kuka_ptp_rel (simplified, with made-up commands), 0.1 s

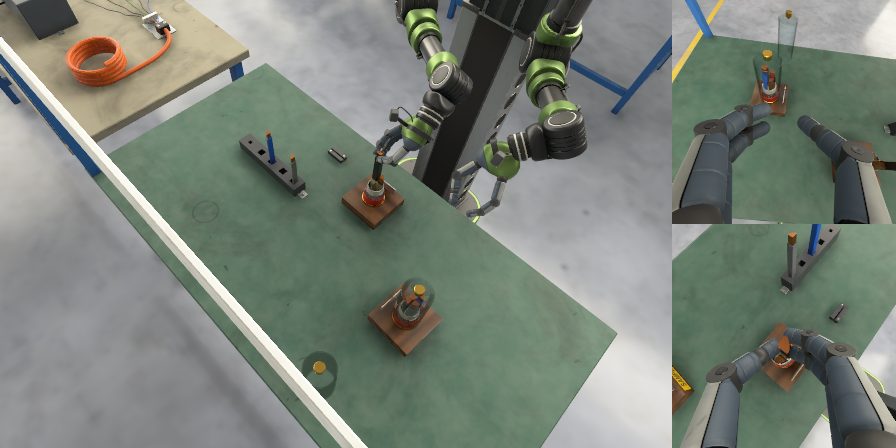R joints -53 6 94 140 64 1, 481 65 210, 42 -45 -79, -73 -69 0, 4, tips 0 -11 144, 12 8 146, -12 11 147. L joints 33 -12 120 59 -89 49, 502 318 283, 77 2 -64, 4 -100 0, 29, tips 0 24 146, 12 -22 146, -12 -23 146. Torso joints 842. Base. Camera 1062 469 1039, -37 -35 -86, -72 69 3

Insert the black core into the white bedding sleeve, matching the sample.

R: PTP_REL {A1 -0.06, A2 -0.03, A3 -1.01, A4 -0.36, A5 -0.76, A6 0.79}
R: GRIP(0.0)
L: GRIP(29.1)
